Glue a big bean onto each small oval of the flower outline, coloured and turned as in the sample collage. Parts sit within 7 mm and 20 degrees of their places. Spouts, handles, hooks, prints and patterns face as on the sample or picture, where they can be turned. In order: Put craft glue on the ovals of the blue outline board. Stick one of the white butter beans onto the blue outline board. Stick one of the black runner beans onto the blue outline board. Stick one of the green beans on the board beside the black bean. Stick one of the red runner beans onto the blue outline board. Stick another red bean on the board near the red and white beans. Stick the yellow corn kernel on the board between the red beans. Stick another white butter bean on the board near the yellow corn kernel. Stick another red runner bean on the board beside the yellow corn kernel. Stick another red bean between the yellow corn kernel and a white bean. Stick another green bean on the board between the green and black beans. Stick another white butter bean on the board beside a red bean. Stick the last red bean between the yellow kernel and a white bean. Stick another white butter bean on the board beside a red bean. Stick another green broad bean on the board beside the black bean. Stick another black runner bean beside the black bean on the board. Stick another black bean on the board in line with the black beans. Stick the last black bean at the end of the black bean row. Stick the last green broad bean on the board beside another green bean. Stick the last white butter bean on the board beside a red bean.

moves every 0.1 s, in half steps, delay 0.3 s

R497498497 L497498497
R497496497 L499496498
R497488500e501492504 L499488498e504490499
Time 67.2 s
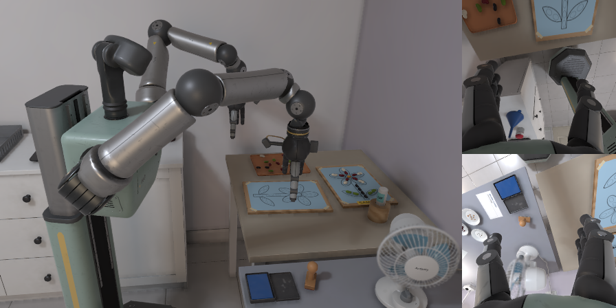C526 R544640486500600500513500599126t500425645i523574647m500574647r477574647e480561442 L503645602500600501487501401126t500576645i523426647m500426647r477426647e431559621

R497480500e503482503 L496478498e503480500
R496470498e503472503 L496468498e504470502
R496462495e503466503 L496462498e506462501
R497452497e501460504 L499452498e503456497
R499446498e499456508 L499446498e502454496
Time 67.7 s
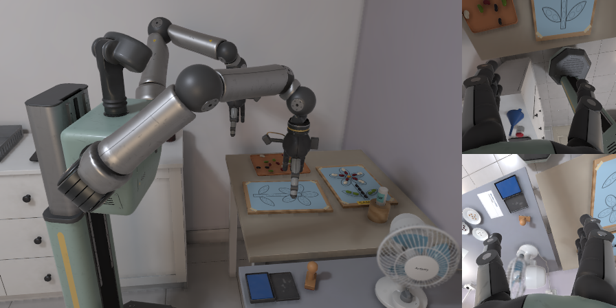C526 R544637486500600500513500599126t500425645i523574647m500574647r477574647e480559443 L503642602500600501487501401126t500576645i523426647m500426647r477426647e431556621

R497450500e499458508 L497448497e503456497
R496456498e501460504 L496456498e504458499
R497460497e503462503 L497460500e504460499
R497460497e503462503 L499458498e504460499
R497458497e501462504 L497456497e504460499
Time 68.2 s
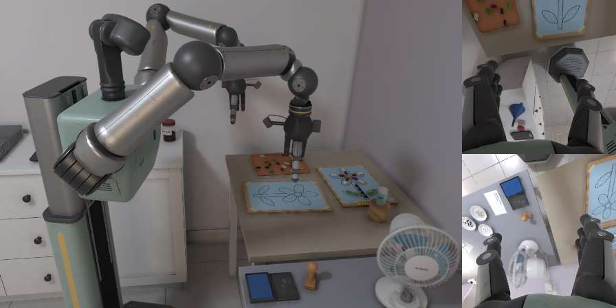C526 R544624486500600500513500599126t500425645i523574647m500574647r477574647e479547443 L503628602500600501487501401126t500576645i523426647m500426647r477426647e430545620

R496458498e501462504 L497458497e504460499
R497460500e503464503 L497460497e506460501
R497460500e503462503 L496460498e506460501
R497458497e501460504 L497456500e504458499
R497458497e503462503 L499458498e506460501
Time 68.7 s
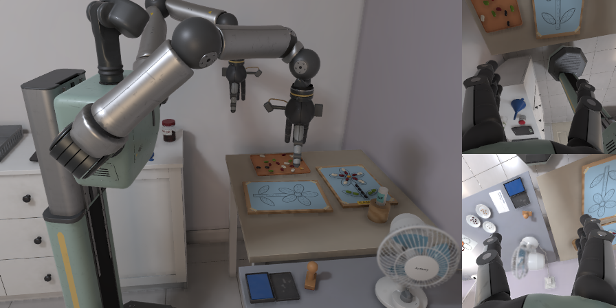C526 R544612486500600500513500599126t500425645i523574647m500574647r477574647e479536443 L503617602500600501487501401126t500576645i523426647m500426647r477426647e430533620

R497458497e503462503 L497458497e506460501
R497458497e503460503 L497456497e504458499
R496458498e501462504 L496456498e504458499
R496458498e503462503 L496458498e504460499
R496458498e501462504 L497458497e506460501
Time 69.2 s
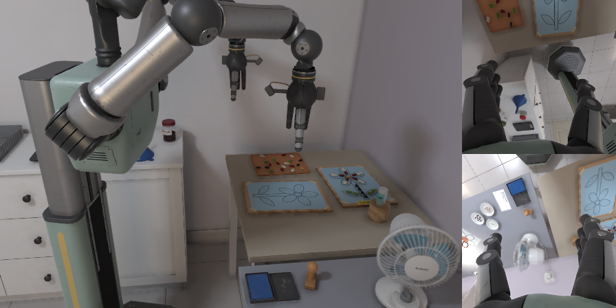C526 R544601486500600500513500599126t500425645i523574647m500574647r477574647e479525443 L503606602500600501487501401126t500576645i523426647m500426647r477426647e430522621

R497458497e501462504 L497458497e504460499
R497458497e502462506 L499458498e504460499
R496460498e504462505 L497458500e506460501
R496460498e503462503 L496458498e506460501
R497462497e504464502 L496462498e506462501
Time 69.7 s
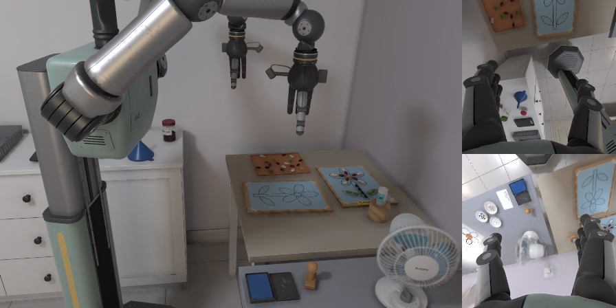C526 R544590485500600500513500599126t500425645i523574647m500574647r477574647e479514443 L503595602500600501487501401126t500576645i523426647m500426647r477426647e430511620

R497470497e506468501 L497470497e508464504
R496480498e506478501 L497480497e508474504
R496490498e503492503 L497490497
hold
hold
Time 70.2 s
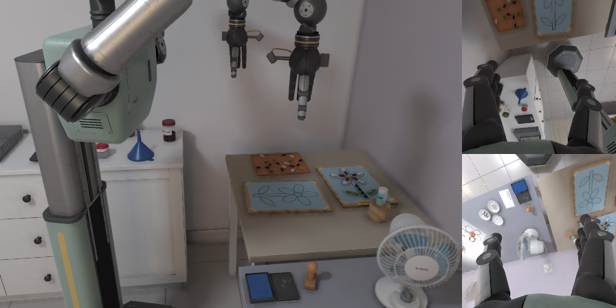C526 R544580486500600500514500599126t500425645i523574647m500574647r477574647e480503443 L503585602500600501487501401126t500576645i523426647m500426647r477426647e430500621

hold
hold
B500500503
B501500510
B502501519
B503502529
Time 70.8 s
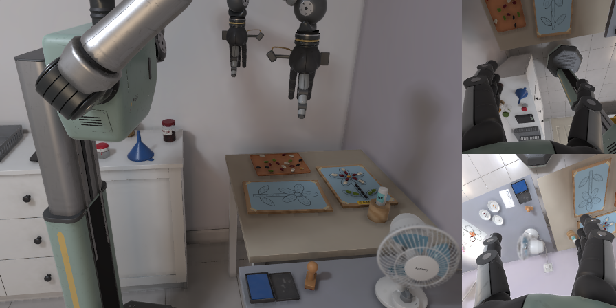C526 R544580486500600500513500599126t500425645i523574647m500574647r477574647e480502442 L503585602500600501487501401126t500576645i523426647m500426647r477426647e431499621

B503502537
B504502545
B505502553
B505503560
B505503566
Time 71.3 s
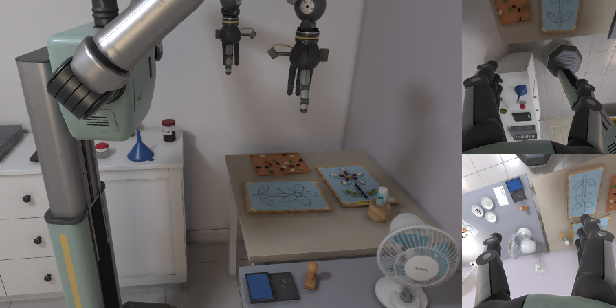C526 R546580498500600500505500600126t500425645i523574647m500574647r477574647e486502450 L496585610500600501496501400126t500576645i523426647m500426647r477426647e422499623

B506503570
B507504574
B507504577
B507504580
R497498497 B507504581
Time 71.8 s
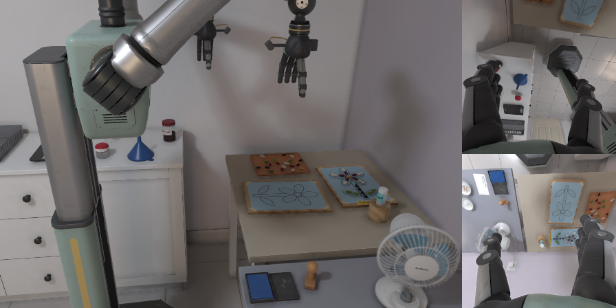C526 R546580532500600500482500598126t500425645i523574647m500574647r477574647e499502471 L471585630500600501519501402126t500576645i523426647m500426647r477426647e396499625

B507504580
B506504579
B506504575
B506504573
B506503568
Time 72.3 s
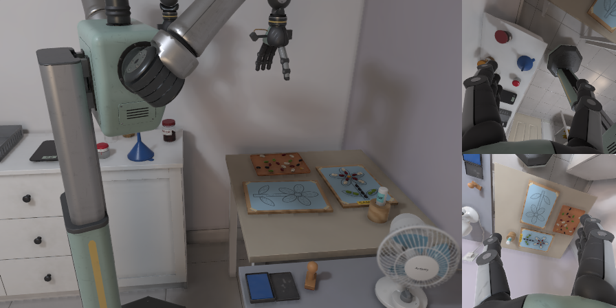C526 R534580576500600500453500588126t500425645i523574647m500574647r477574647e507502503 L433585646500600500548500412126t500576645i523426647m500426647r477426647e363499619

B505502562
B505502557
B505503550
B504502542
B503501533
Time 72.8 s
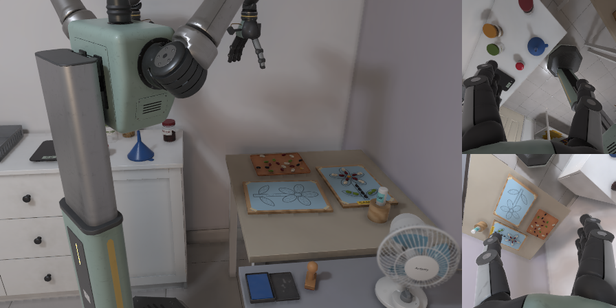C526 R513580610500600500431500572126t500425645i523574647m500574647r477574647e506502532 L396585650500600500570500428126t500576645i523426647m500426647r477426647e336499605

B502501525
B501501516
B501500507
B506500504
B515501509
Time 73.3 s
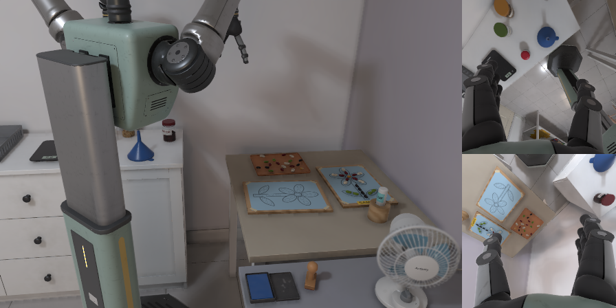C526 R498580625500600500421500562126t500425645i523574647m500574647r477574647e503502548 L377585649500600500579500439126t500576645i523426647m500426647r477426647e324499595

B526502517
B536503524
B544503529
B549504532
B550504533
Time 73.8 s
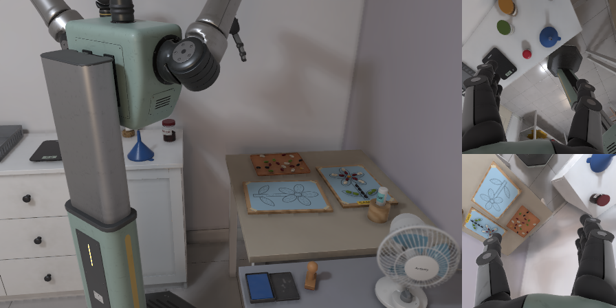C526 R496579630500600501419500559126t500425645i523574647m500574647r477574647e504502557 L374584649500600501582501442126t500576645i523426647m500426647r477426647e324498597

B547504532
B542503529
B535502524
B526502518
B515501510
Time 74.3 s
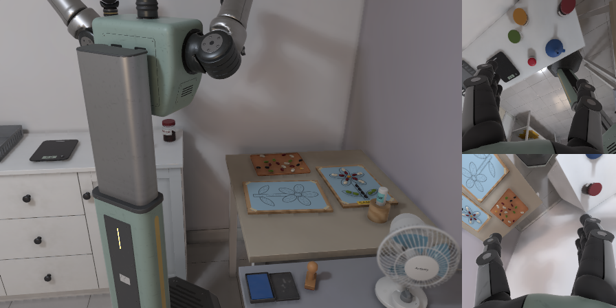C526 R495580666500600500412500548126t500425645i523574647m500574647r477574647e512502590 L372585669499600500588501453126t500576645i523426647m500426647r477426647e327499607

hold
hold
hold
hold
hold
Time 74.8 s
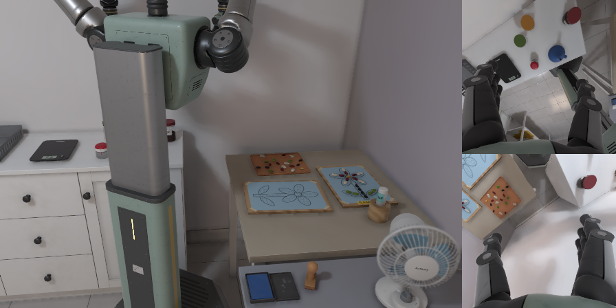C526 R492580681500600500410500543126t500425645i523574647m500574647r477574647e514501605 L369585677499600500591500458126t500576645i523426647m500426647r477426647e328499612

hold
hold
hold
hold
hold
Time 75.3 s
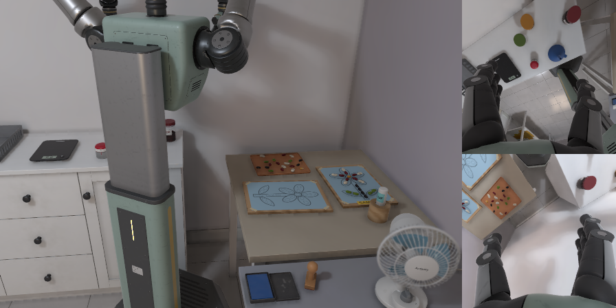C526 R492580680500600500410500543126t500425645i523574647m500574647r477574647e513502605 L369585676499600500591501458126t500576645i523426647m500426647r477426647e329499613

R506504492t500502500i500498500m500498500r500498500
R514510491t500506500i500494500m500494500r500494500
R521520485t500509500i500491500m500491500r500491500
R532528476t500511500i500490500m500490500r500490500
R546538465t500510500i500489500m500489500r500489500
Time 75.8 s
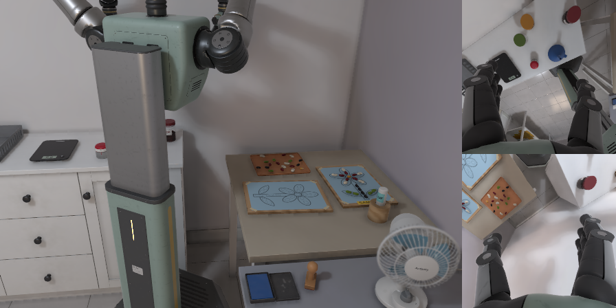C526 R492580679500600500410500543126t500425645i523573647m500573647r477573647e514502605 L369585676499600500591501458126t500576645i523426647m500426647r477426647e329499612

R557546459t500508500i500489500m500489500r500489500
R566552454t500506499i500489499m500489499r500489499
R570558450t500506499i500489499m500489499r500489499e572518472
R573560448t500506500i500489500m500489500r500489500e569520467
R572556446t500507499i500489500m500489500r500489500e565522465
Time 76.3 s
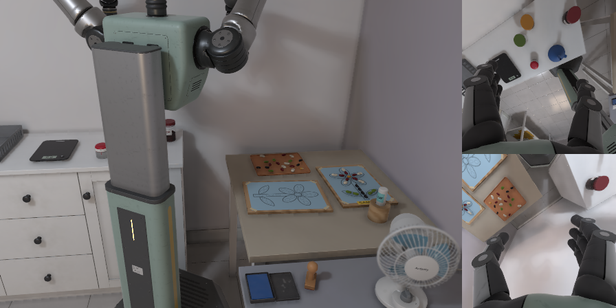C526 R502590672500600500410500543101t500439646i523558647m500558647r477558647e528504602 L369585676499600500591501458126t500576645i523426647m500426647r477426647e329499612

R574556445502500499500t500509499i500489500m500489500r500489500
R574556445t500510500i500488500m500488500r500488500
R574556445t500510500i500495500m500495500r500495500
R575552444t500510500i500495500m500495500r500495500e565546460
R577552442t500510500i500497500m500497500r500497500e564550455
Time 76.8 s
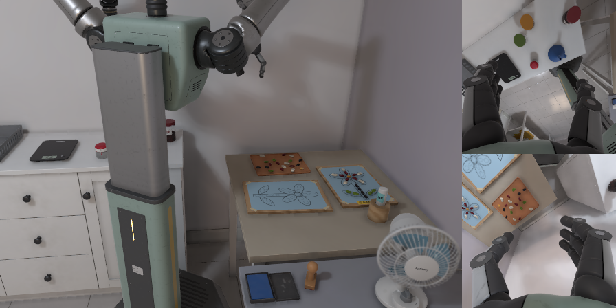C526 R522606658500600500410500543076t500447645i523542646m500542646r477542646e548510591 L369585676499600500591500458126t500576645i523426647m500426647r477426647e329499612

R576552441t500510500e560554451
R576550441i500495500m500495500r500495500e554550446
R576546441t500501500i500499500m500499500r500499500
R575546436t500502500e542544440
R575544436t500502500e541552436
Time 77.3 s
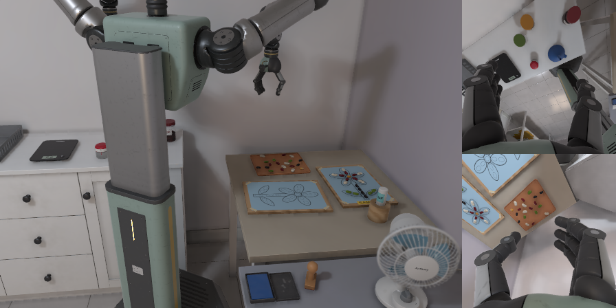C526 R542622643500600500410500543055t500461645i523534647m500534647r477534647e566522578 L369585676499600500591500458126t500576645i523426647m500426647r477426647e329499613

R575544436
R575542434499500498500
R574538432
R574538432e518546431
R571536432e514550429
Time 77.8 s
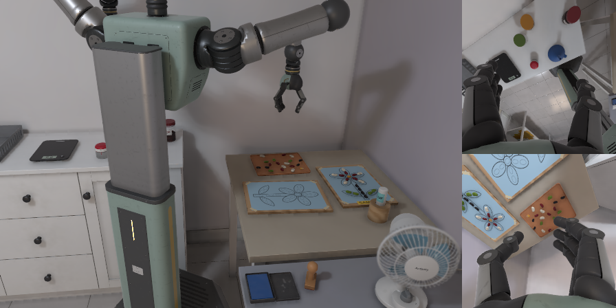C526 R562635626500600501410499543050t500465645i523532647m500532647r477532647e577535559 L369585676499600500591501458126t500576645i523426647m500426647r477426647e329499613

R573534428e508550431
R573532428
R571530426
R570528425
R569526426
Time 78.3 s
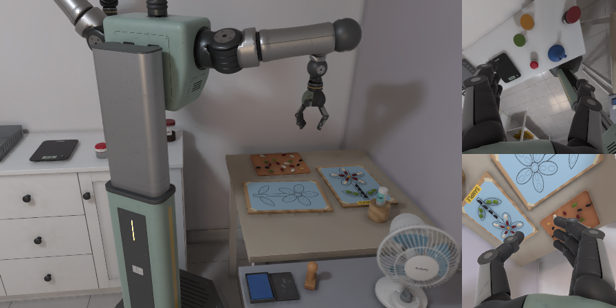C526 R582646607500600500410500543050t500465645i523533647m500533647r477533647e581547539 L369585676499600500591501458126t500576645i523426647m500426647r477426647e329499612

R569526423
R569524423
R569524423
R566524423
R565524421
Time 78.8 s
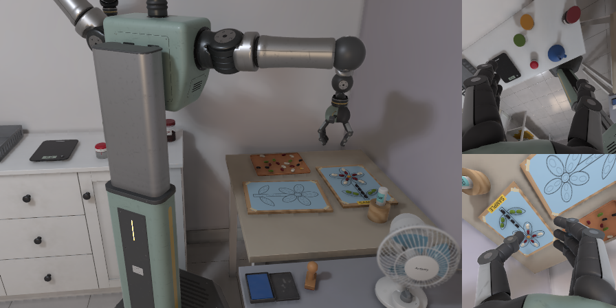C526 R601654586500600501409499542049t500465645i523533647m500533647r477533647e580557521 L369585676499600500591501458126t500576645i523426647m500426647r477426647e329499612

R565524421
R565526421
R563526425
R557530428 L497500500
R549530440500500500500
